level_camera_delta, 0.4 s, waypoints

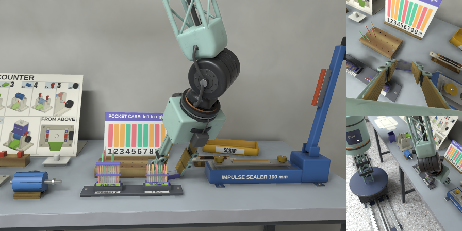R -1 302 778, -25 82 51, 90 0 44, 58. Camera 332, 1 19 98, 100 -3 0

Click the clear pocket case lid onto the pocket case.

R500486500500500500489
